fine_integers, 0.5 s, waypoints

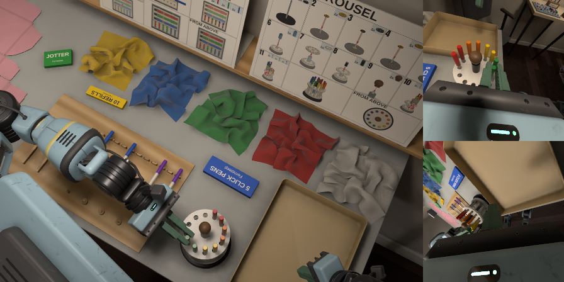R 625 -159 170, -10 51 -86, -11 -86 -50, 0. L 466 59 171, 27 -82 -50, -95 -32 1, 10. Base. Camera 380 -150 1163, 25 33 -91, 80 -60 0
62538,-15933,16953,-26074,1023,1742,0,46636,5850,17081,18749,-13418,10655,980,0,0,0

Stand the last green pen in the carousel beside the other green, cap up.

62550,-15944,16921,-26074,1024,1743,34,46636,5851,16681,18747,-13417,10652,2480,-13,-8,1
